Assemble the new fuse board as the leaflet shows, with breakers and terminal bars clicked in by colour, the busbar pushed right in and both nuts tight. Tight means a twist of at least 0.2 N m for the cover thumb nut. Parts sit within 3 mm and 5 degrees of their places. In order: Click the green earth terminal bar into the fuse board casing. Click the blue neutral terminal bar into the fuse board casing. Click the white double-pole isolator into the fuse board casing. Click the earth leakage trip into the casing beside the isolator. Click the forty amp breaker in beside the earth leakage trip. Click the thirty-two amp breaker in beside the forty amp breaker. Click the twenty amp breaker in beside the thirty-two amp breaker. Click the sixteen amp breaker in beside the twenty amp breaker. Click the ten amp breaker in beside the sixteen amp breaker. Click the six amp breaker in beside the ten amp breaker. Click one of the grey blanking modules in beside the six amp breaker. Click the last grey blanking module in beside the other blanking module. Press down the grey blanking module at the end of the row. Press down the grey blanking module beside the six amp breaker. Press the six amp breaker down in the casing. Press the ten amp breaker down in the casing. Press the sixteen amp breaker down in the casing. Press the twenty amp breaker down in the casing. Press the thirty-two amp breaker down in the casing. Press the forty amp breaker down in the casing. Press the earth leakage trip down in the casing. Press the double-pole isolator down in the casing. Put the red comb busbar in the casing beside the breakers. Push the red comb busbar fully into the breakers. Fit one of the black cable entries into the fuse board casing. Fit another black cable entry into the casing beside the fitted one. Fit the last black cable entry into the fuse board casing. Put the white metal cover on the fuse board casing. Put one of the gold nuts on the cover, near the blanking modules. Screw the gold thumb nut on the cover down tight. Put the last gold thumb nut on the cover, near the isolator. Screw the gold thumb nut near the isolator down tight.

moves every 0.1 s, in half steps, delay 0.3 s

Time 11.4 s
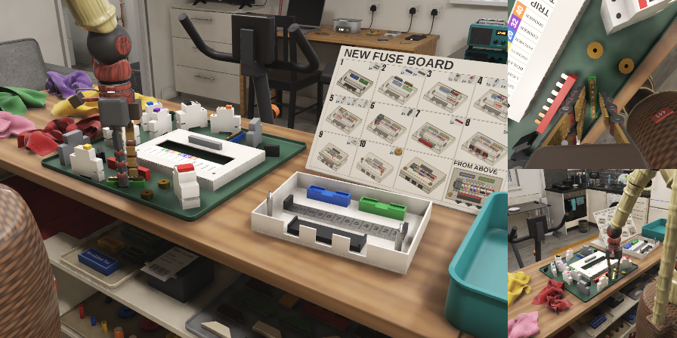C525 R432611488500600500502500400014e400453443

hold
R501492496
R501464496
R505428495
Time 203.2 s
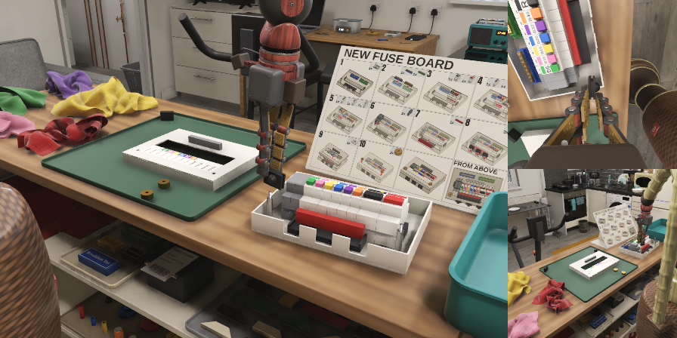C525 R516586441491599506442500418011e435459420

R595526425500486500500
R577552439500488498500
R543562464
R516548485
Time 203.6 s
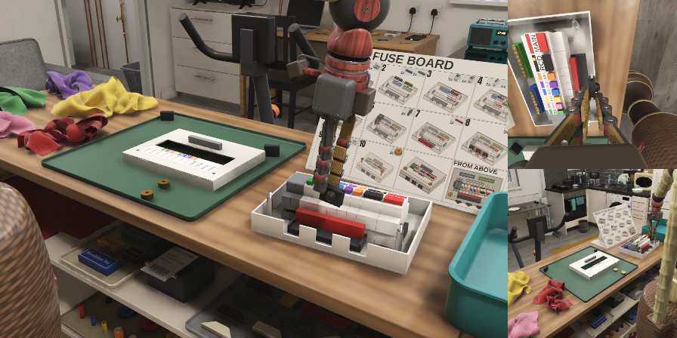C525 R537589424489599507451500413011e450469413

R498524500
R493506503
hold
hold
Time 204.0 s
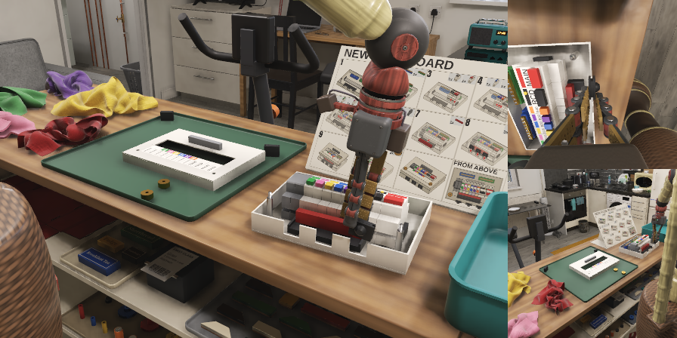C525 R542598421490599506452501412011e457476411

hold
R498502502500498500500
R497506503500496500500
R496508501
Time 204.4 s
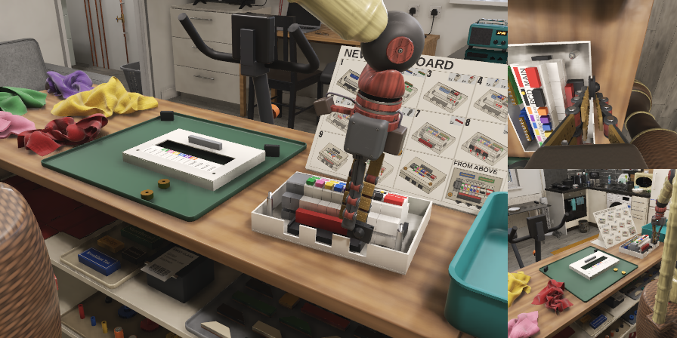C525 R542598421490599506452501412011e457477412

R498506500
R498502498498500500500
R500502500497500495500
R498504502494500490500
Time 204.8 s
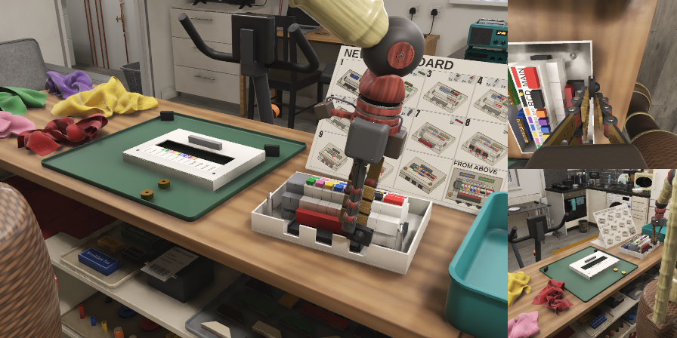C525 R542600421490599506454501411011e458478412

R496506501493500484500
R496508501493500486500
R496508501494500489500
hold
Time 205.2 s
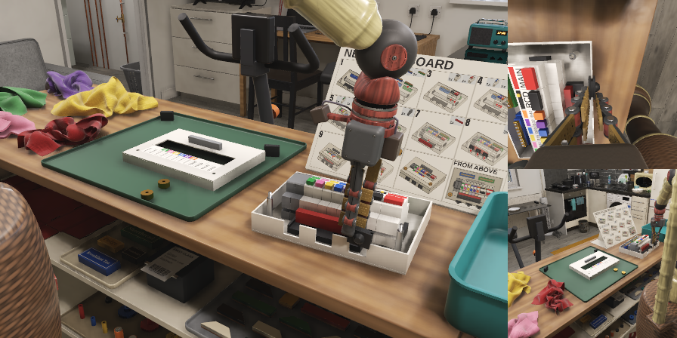C525 R541602422495600502454500411011e456476413

R498500502
hold
hold
R498504500
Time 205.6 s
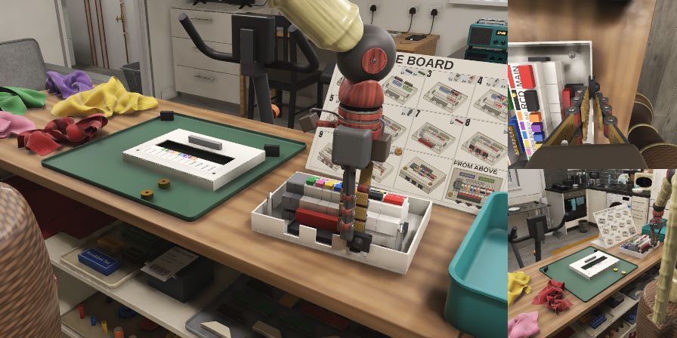C525 R541603422500600500454500411011e454475414

R498514500
R498520500
R498518500500500500510
R498508500
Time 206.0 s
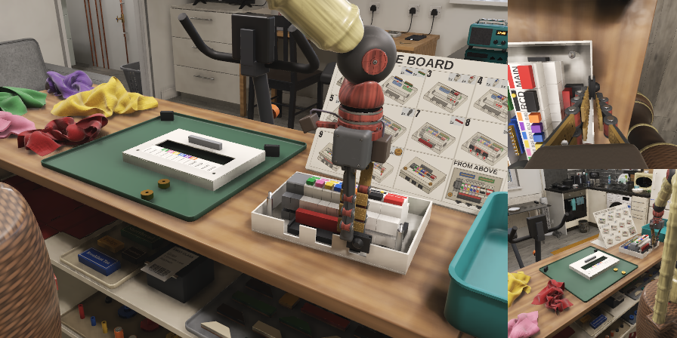C525 R541606422500600500454500411011e455476414

R498502500
hold
hold
hold
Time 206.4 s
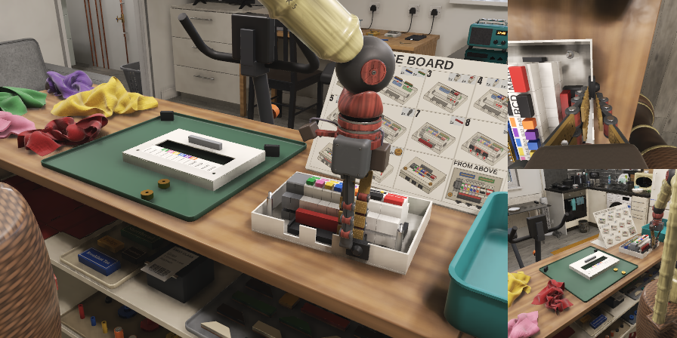C525 R541607422500600500454500411011e456477414

hold
hold
R496490499
R495464503
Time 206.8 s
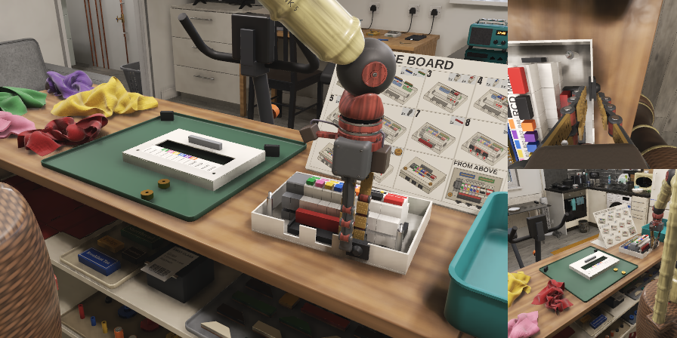C525 R541608422500600500454500411021e456477414

R495432511
R490404535500498498500
R480400563500494500500
R471426596500490500500
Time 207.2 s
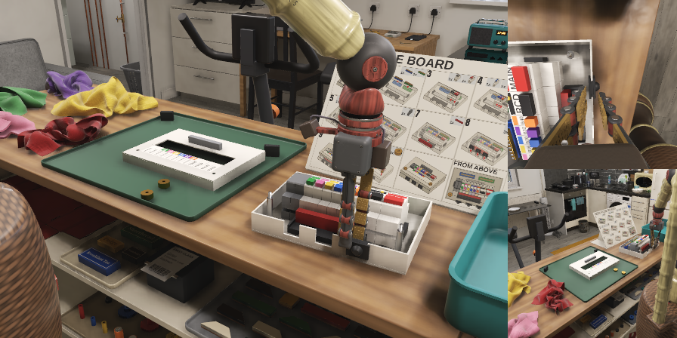C525 R541602423500600500454500411021e453474414

R467462620500488502500
R465490631500488502500
R467500632500488500500
R463504631500488500500
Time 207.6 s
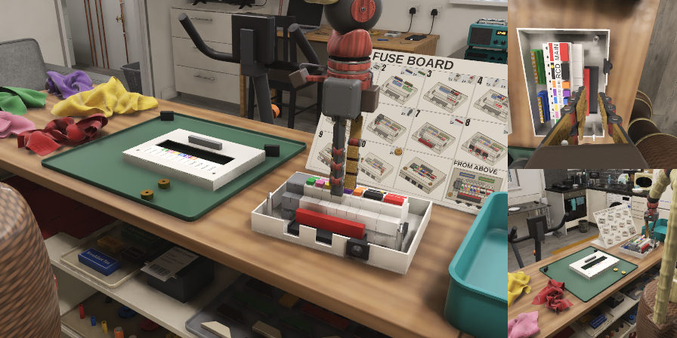C525 R536588440501600500459500409021e446467422

R461504631502488500500
R461504631502488500500
R463504631502488500500
R463504631502486500500
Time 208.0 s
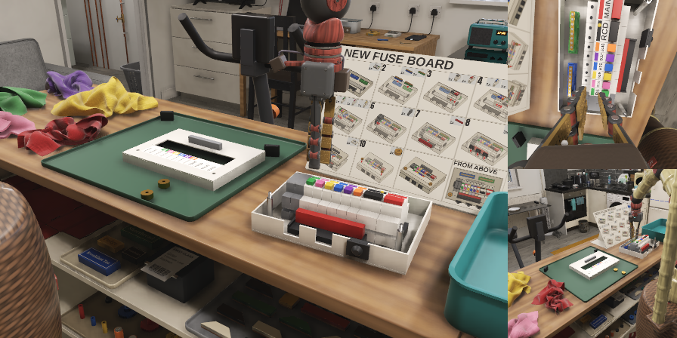C525 R529589467500600499467499406021e443468434

R465504631502486500500
R463506631502488500500
R463506631502488500500
R463508629502488500500
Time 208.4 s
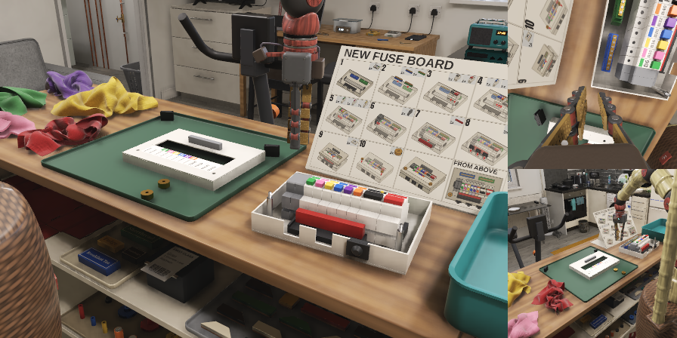C525 R522590494500600499476499403021e441471447

R466514624502488500500
R472530598502490500500
R481538567
R489528530502496498500
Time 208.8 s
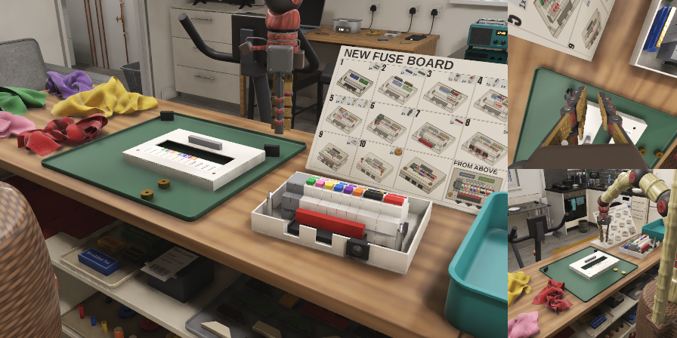C525 R515592520500600499484499401021e440478461

hold
hold
hold
R500498498
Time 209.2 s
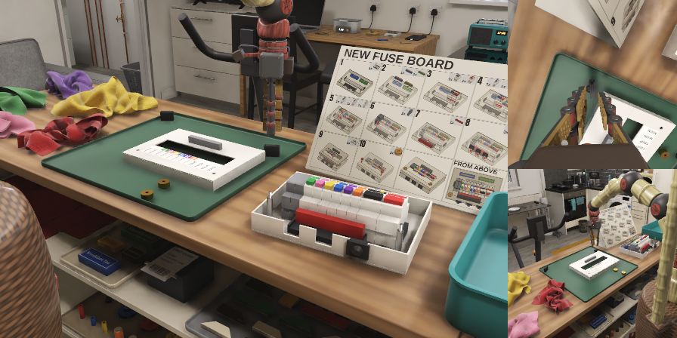C525 R512598530500600499487499401021e440483466

R500500500502500500507
R500498498
hold
hold
